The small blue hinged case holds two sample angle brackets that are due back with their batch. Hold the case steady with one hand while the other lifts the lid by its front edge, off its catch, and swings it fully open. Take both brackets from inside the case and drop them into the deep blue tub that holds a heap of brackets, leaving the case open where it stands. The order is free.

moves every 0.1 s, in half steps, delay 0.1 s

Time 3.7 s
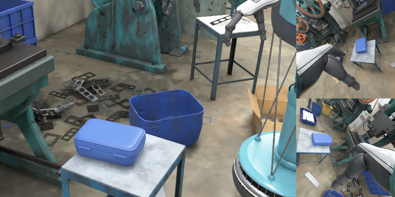C529 R536605604500600500405500468096t515488623i521606624m504606625e597605649 L574600525500600500595500532096t515512623i521394624m504394625e640608523

hold
R500504500 L500504500
R500512500e498510501 L500512500e501512506
R500524500e497524502 L500524500e499524510
R500536500e494536501 L499534498e495536512
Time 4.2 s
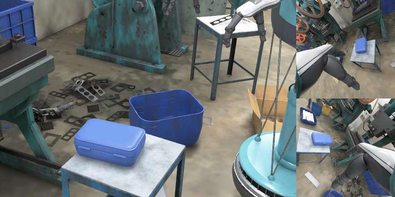C529 R536608604500600500405500468096t515488623i521606624m504606625e597607649 L574603525500600500595500532096t515512623i521394624m504394625e641610524

R499542498e494542501 L497546499501500497500e496542509
R500552500e497546504 L497562499502500495500e503546505
R498556501501500497500e503546505 L495574498503500494500e509548500
R498552501e499544503 L495568498502500495500e505546497
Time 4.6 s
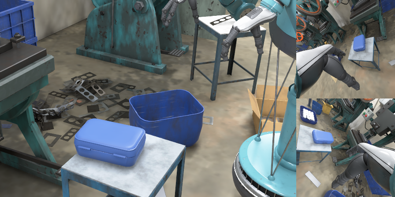C529 R535618604501600500405501468096t515488623i521606624m504606625e597616650 L573615525503600501595497532096t515512623i521394624m504394625e642620525

R499550498501500497500e498544501 L495560498502500495500e499544498
R497556499501500497500e498544501 L497558499502500495500e497544499
R497562499502500495500e498546501 L497560499502500495500e498546501
R497558499502500495500e495546498 L497558499502500495500e496546500
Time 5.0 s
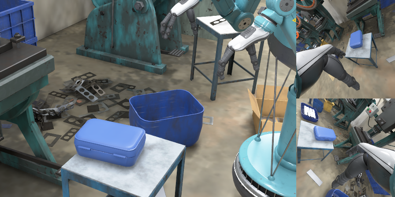C529 R535630604504600501405504468096t515488623i521606624m504606625e597626650 L572628525507600502595492532096t515512623i521394624m504394625e642629524

R497558499503500494500e494546497 L497558499503500494500e494546501
R497562499503500494500e496546497 L496560497503500494500e496544500
R497562499503500494500e497546499 L497558499502500495500e495544498
R497562499502500495500e497544499 L497558499502500495500e495544498
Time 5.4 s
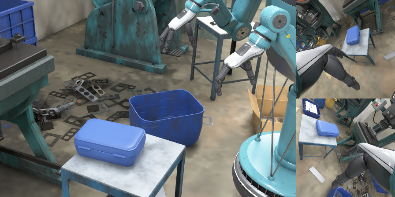C529 R535643604508600503406509468096t515488623i521606624m504606625e596636650 L572640525512599504594488531096t515512623i521394624m504394625e641639524

R497562499502500495500e497544499 L497560499502500492500e496544500
R500562500502500492500e497544499 L497560499502500492500e496544500
R500564500502500492500e497544499 L497560499503500494500e499544498
R500560500502500495500e497544499 L499558498502500495500e499544498
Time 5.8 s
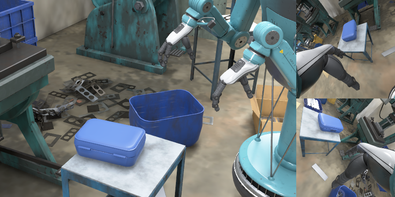C529 R535656604513599504406514469096t515488623i521606624m504606625e596645650 L571653525517598506593482531096t515512623i521394624m504394625e640648524

R500562500503500494500e497544499 L500560500501500493500e498544501
R500560500502500492500e495544498 L498558501502500492500e498542501
R500558500502500492500e496542497 L500556500503500494500e497542499
R500554500502500495500e495542498 L500552500502500495500e496542500
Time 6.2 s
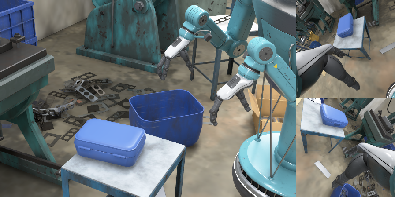C529 R535668604518598506407519469096t515488623i521606624m504606625e595654649 L572665525522597507592477531096t515512623i521394624m504394625e640657524

R500544500503500496500e490544499 L500542500502500495500e489544501
R500530500501500497500e492530498 L500528500e489530501
L500512500
hold
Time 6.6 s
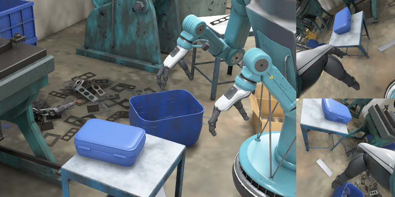C529 R535675604520598507407521469096t515488623i521606624m504606625e594660649 L572671525524597508592475531096t515512623i521394624m504394625e638663524

hold
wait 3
Lt500501500i500499500
Lt500506498i500493497m500496498
Lt500514493i500485492m500489494
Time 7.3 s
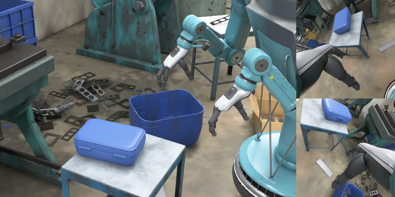C529 R535675604520598507407521469096t515488623i521606624m504606625e594660649 L572671525524597508592475531096t515513623i521394624m504394625e639663524

Lt502519488i500481488m500483489
Lt503518487i500482487m500484488
Lt500511490i500489490
Lt502505494i500494493m500492493
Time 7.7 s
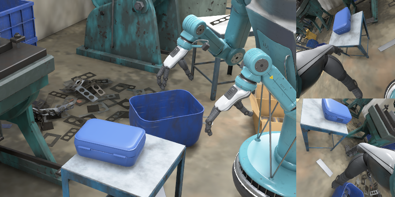C529 R535675604520598507407521469096t515488623i521606624m504606625e594660649 L572671525524597508592475531096t517532612i521376614m504378615e639663524

Lt498502497
Lt497500499
R498500501499500498500t500505501i500495501m500495500 Lt498500499
R496500500498498497500t500510501i500490501m500489500 L497500499496498500500e496502489
